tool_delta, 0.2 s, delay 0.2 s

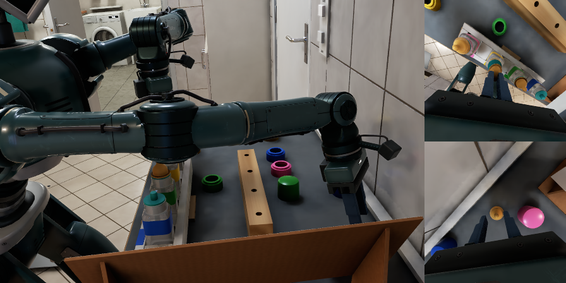R 241 431 613, 22 96 -14, -52 0 -85, 36. L -138 303 818, 1 100 0, 36 -1 -93, 9. Base. Camera 509, -3 39 92, 100 8 0

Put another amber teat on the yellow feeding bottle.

R490501535500500500500 L501500526500500500499 B500500500
